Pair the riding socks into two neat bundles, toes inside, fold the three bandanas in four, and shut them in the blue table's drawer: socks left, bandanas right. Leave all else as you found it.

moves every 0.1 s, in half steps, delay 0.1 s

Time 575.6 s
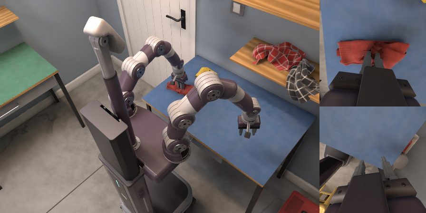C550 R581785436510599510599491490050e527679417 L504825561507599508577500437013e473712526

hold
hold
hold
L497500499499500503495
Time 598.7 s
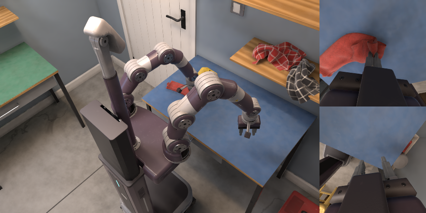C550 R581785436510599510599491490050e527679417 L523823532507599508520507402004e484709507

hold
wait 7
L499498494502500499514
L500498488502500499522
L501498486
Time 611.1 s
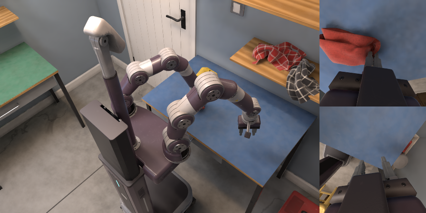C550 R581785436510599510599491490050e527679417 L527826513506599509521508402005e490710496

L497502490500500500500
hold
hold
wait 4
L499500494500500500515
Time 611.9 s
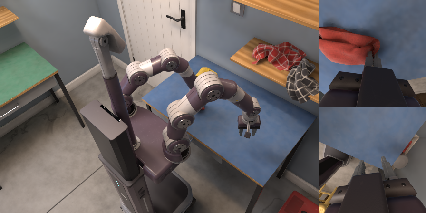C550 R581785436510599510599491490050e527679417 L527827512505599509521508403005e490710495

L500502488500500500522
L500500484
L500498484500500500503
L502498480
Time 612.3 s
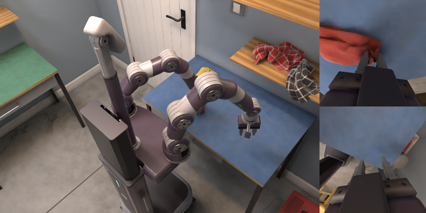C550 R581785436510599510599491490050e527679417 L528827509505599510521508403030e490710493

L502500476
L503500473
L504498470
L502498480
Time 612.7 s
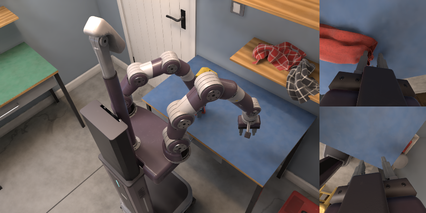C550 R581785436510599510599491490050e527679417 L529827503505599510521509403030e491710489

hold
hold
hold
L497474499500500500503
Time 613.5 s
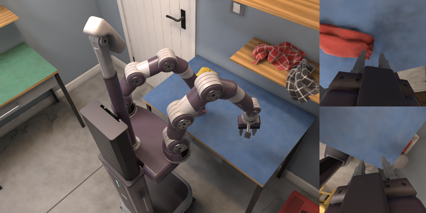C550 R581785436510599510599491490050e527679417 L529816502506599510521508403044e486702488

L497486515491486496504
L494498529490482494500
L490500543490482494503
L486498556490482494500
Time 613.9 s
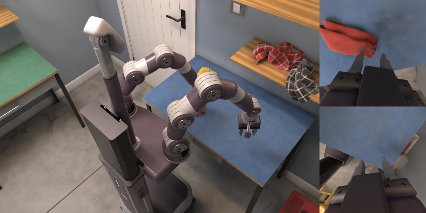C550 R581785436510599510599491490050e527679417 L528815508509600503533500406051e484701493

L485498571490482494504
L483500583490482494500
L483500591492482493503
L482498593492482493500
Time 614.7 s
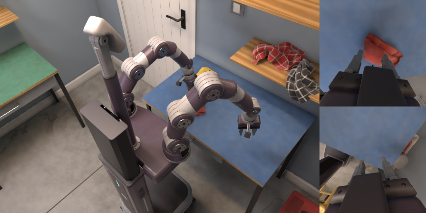C550 R581785436510599510599491490050e527679417 L522815542517598493553485416058e477706516

L497498506500498500505
L497498499501500502500
hold
L497500499500500500497
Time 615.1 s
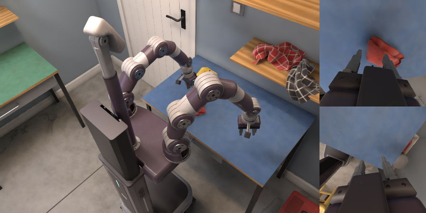C550 R581785436510599510599491490050e527679417 L521815542516598494553486417063e477706516

hold
hold
hold
L499506498
L500516500499500498495
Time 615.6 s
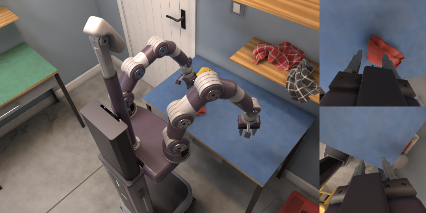C550 R581785436510599510599491490050e527679417 L521815542516598493554486417060e477706516

L500526500
L499532498499500498500
L499532498499500498500
L500528500499500498497
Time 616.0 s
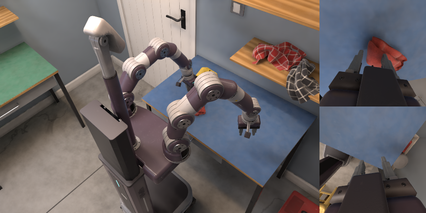C550 R581785436510599510599491490050e527679417 L522821542517598492553484417055e479711518

L499520498499500498500
L499514498
hold
hold
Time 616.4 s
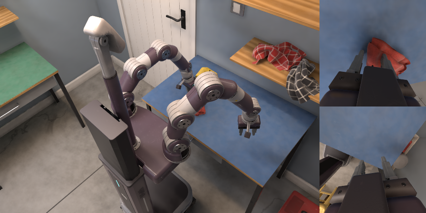C550 R581785436510599510599491490050e527679417 L522826542518598492553483417052e480714519

hold
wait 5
L499502498
hold
hold
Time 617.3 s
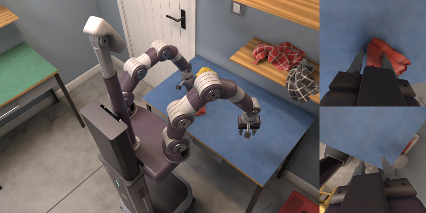C550 R581785436510599510599491490050e527679417 L522826542518598492553483417052e480714519

L498500501
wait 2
L499502498
hold
L499502498500500500491
L501500495
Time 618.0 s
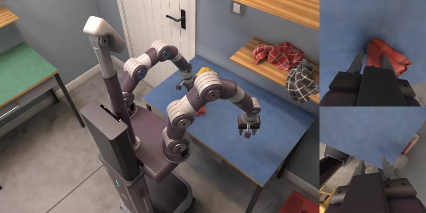C550 R581785436510599510599491490050e527679417 L522826542518598492553483417052e480715519

L502502492500500500491
L502502492
L502502492502500499490
L502502492
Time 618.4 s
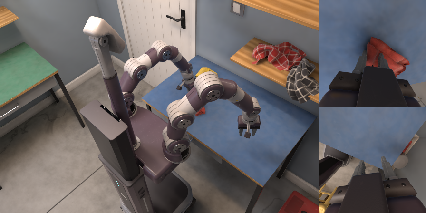C550 R581785436510599510599491490050e527679417 L523826540518598491553483417026e480714518

L502502492500500500490
L504504491500500500490
L504504491500500500491
L504502491
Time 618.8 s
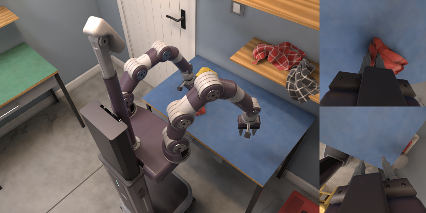C550 R581785436510599510599491490050e527679417 L524826539519598492553483417011e481714517

L504504491500500500495
L504504491500500500495
L502502492500500500495
L500502493500500500495
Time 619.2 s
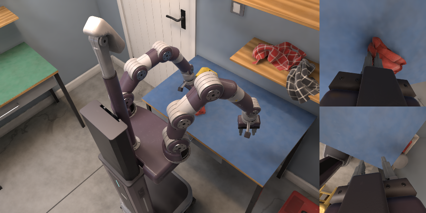C550 R581785436510599510599491490050e527679417 L525826538518598492554483417009e481714517

L500502496
hold
hold
hold
L500490496500506500500
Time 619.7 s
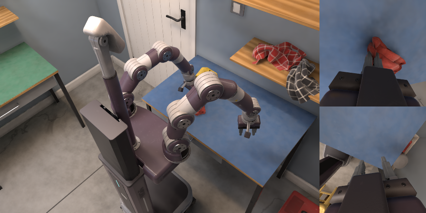C550 R581784436510599510599491490050e527679417 L525825537518598492554483417009e482714516

L499478491503512501500
L499466487505518501500
L500456484506522503500
L499454478506524503500
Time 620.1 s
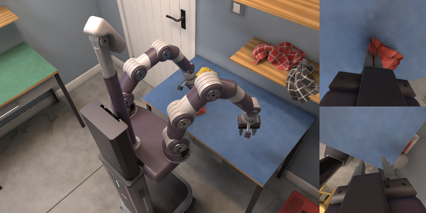C550 R581785436510599510599491490050e527679417 L525819535516598493543487411009e480708513

L499458470506526503500
L499462466506526503500
L501468462506524503500
L501474458506524503500
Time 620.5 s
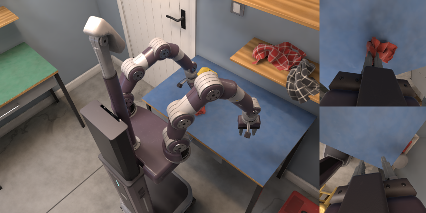C550 R581785436510599510599491490050e527679417 L526811528513599496526492404009e479701506

L502480455508526502500
L501490453508526502500
L500498452506526503500
L500506452506526503500
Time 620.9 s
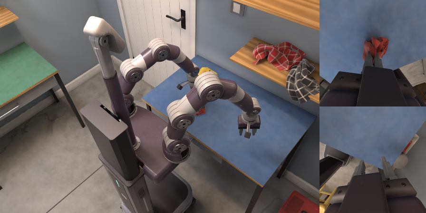C550 R581785436510599510599491490050e527679417 L527808518510599500508499400008e480698499

L499512454506526503500
L498520457506526503500
L500528461508526502500
L500534468508526502500
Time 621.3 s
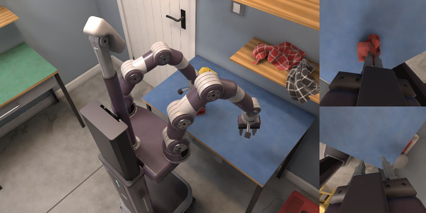C550 R581785436510599510599491490050e527679417 L527813508508600504489504401008e483700493

L498538473506526503500
L498538480505524501500
L499536487505520501500
L498528492505516501500
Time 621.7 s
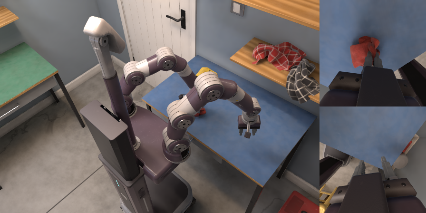C550 R581785436510599510599491490050e527679417 L527821504506600507472509404008e488706490

L499520494503512501500
hold
L498504501
hold
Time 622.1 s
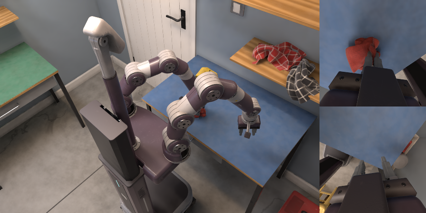C550 R581785436510599510599491490050e527679417 L527824503506599508467510406008e489707489

hold
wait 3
L497502495500500500515
L494500490500500500523
L491498484
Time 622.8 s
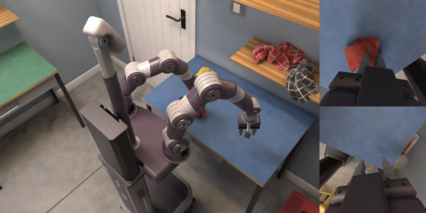C550 R581785436510599510599491490050e527679417 L527824502506599509467510406031e489707489

L489496481499500498500
L488498475
L486498471
L491498480
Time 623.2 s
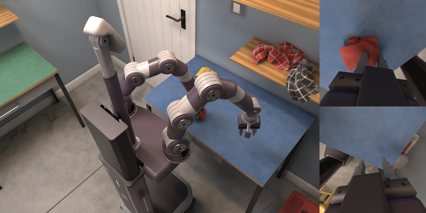C550 R581785436510599510599491490050e527679417 L525823497507599508467510406031e488706485

hold
hold
hold
hold
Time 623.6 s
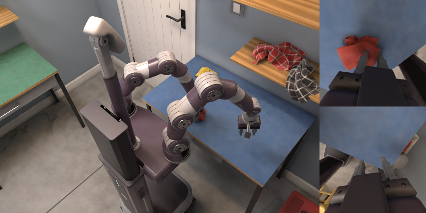C550 R581785436510599510599491490050e527679417 L525824496507599508467510406031e488706485

L497476499500500500504
L497452499500500500510
L498440501497496499500
L499440510496492500504
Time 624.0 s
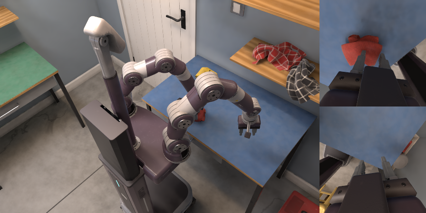C550 R581785436510599510599491490050e527679417 L525815496507599508468510406041e484700485

L498450536493484500500
L494460561490476499504
L491468581488472500500
L486476589488474500505
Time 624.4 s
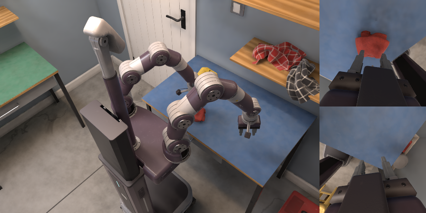C550 R581785436510599510599491490050e527679417 L524806508507600502484503401049e479695493

L483482586495480499500
L476484578500486500504
L474486571501490502500
L473490562500490500500
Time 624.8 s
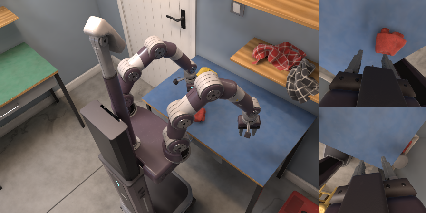C550 R581785436510599510599491490050e527679417 L519803525507600499496499400058e474694502

L477494548
L484496532503496501500
L491498517
L496498505502498499505
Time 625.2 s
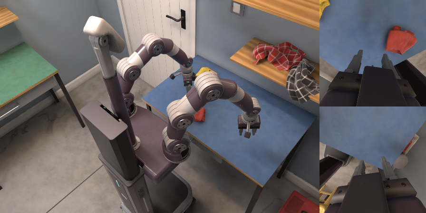C550 R581785436510599510599491490050e527679417 L516802533507600499499499400058e472694506

hold
hold
L499500498500500500497
hold
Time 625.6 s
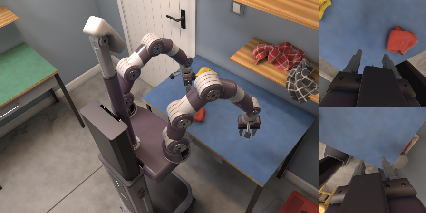C550 R581785436510599510599491490050e527679417 L516802533507600500500500400060e472694506

hold
hold
R487492514504504500500 L489484502502496496500
R476486530509510499500 L480466502502490492496
R463478544513516499500 L470452501502484487500
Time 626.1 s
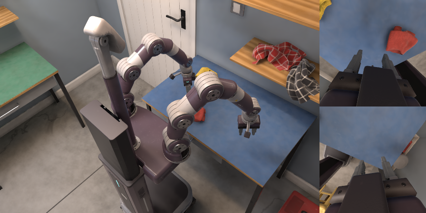C550 R580784437510599511599491489050e526679418 L515801533508600501501500400060e471693505

R459472553519520501500 L469444502502480483497
R458468559520520502500 L469440502503478482500
R459468561519520501500 L472442504502476483500
R461468561521522500500 L477442508502476483500
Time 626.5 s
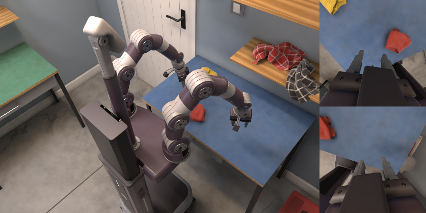C550 R571778450512597522596494473050e515675418 L509788533522597506518502402053e456682499

R461466561522522501500 L481442511503478482497
R463464560521520500500 L485442511504478484500
R464464558518518499500 L488444511504480484500
R467462558516518495500 L492446514507482484500
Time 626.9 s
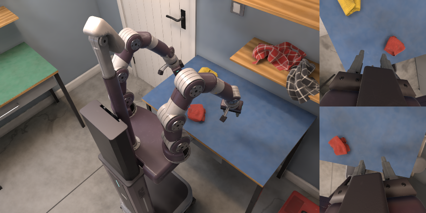C550 R564771463518593533590498457050e506673417 L505776536533594513534501406050e446676492

R468460560517518493500 L495446515507482484500
R470460561516518491500 L495446515509482483500
R474460559514518492500 L497448515509482483500
R475460553514516492500 L500452516507482484500
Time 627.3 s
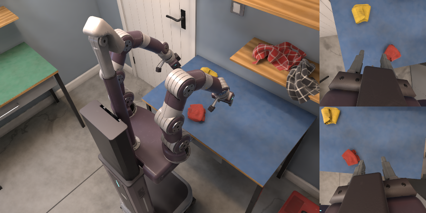C550 R557763476528587540583498445050e500671415 L504764539542588524547501412050e438673486

R478462550514514492500 L502460515506484487500
R482472538511512496500 L503470512506488490500
R489480525508508498500 L502478508503492494500
R495490515
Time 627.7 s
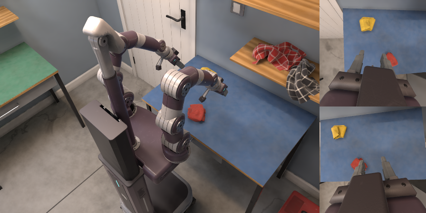C550 R553756485536582543577500436050e497670414 L504756542547582532556500417050e435672483

L500496500
hold
R499498498
hold
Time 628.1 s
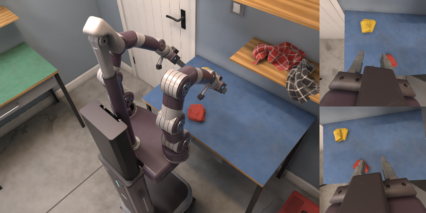C550 R553756486537582544577500436050e497670414 L504755542547582533557500418050e434672483

L499498498
R499492498e500490500 L499492498e501488502
R499478498e501476502 L499478498e501474502
R499464498e501462502 L499464498e501460502
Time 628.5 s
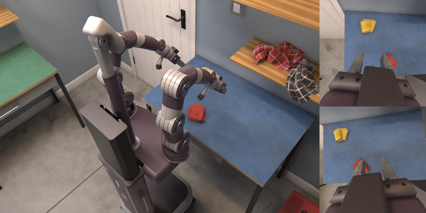C550 R553754486537582544577500436050e497668414 L504754542547582533557500418050e435669483

R499452498e501452502 L499452498e501452502
R500442500e499448498 L500442500e499448498
R500442500e498450497 L500440500e496450498
R499446498e498454497 L499446498e496454498
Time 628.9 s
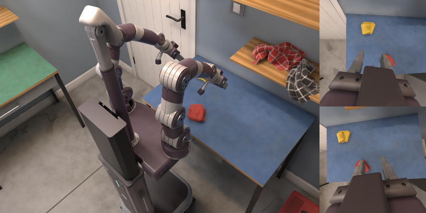C550 R553743486537582544577500436050e497657414 L504743542547582533557500418050e434658483

R497452499e499456498 L499452498e499456498
R497456499e500456500 L499456498e500456500
R499456498e501456502 L499456498e500456500
R499456498e501456502 L499456498e500456500
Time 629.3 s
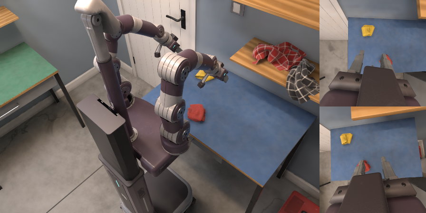C550 R553734486537582544577500436050e497650413 L504734542547582533557500418050e434651483

R500460500e502456503 L500460500e501456502
R500470500e504460507 L500470500e506460506
R499486498e503478505 Le504476502
L499496498
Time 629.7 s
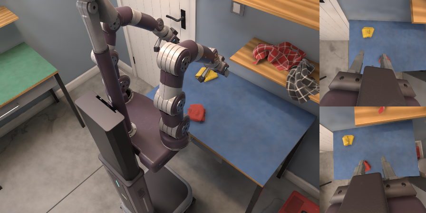C550 R553726486537582544577500436050e498639414 L504725542547582533557500418050e435641483

hold
hold
hold
hold
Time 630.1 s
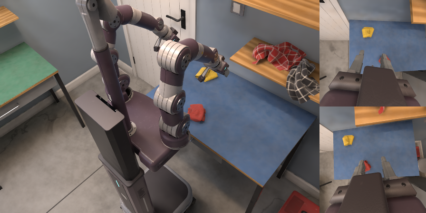C550 R553726486537582544577500436050e497640414 L504726542547582533557500418050e435641483

B501495500
B502484500
B502471500
B503459500
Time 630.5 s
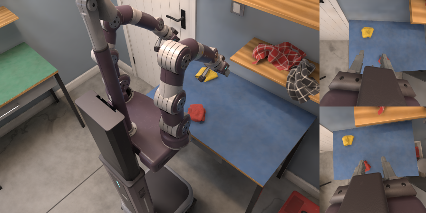C550 R555725484537582544577499436050e502640410 L507726540547582532557500418050e440641479

B505449500
B505442500
B505438500
B506438500
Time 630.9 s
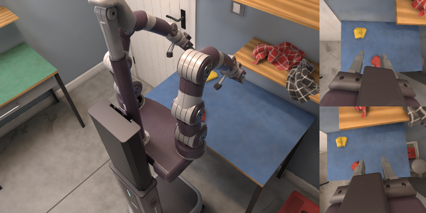C550 R571726470537582544577500436050e516640399 L523725527547582533557500418050e453641468

B506441499
B504447499
B504454500
B503465500
